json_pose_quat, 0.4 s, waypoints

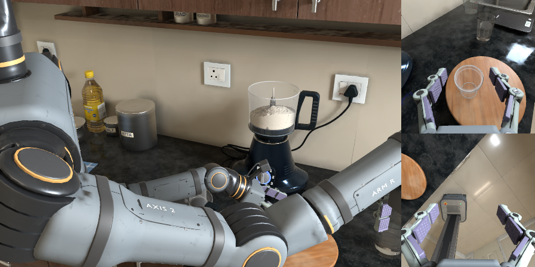R 642 -217 290, 0 0 -100, 0 -100 0, 106. L 635 156 122, 84 -19 -50, -21 -98 0, 82. Camera 148 -611 801, 27 85 -45, 95 -32 -3
{"right": {"position": [0.642, -0.217, 0.290], "rotation": [0.000, 1.000, 0.000, -0.001], "gripper": 0.106}, "left": {"position": [0.635, 0.156, 0.122], "rotation": [0.055, 0.862, -0.092, 0.496], "gripper": 0.082}}

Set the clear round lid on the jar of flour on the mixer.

{"left": {"position": [0.610, 0.175, 0.142]}}
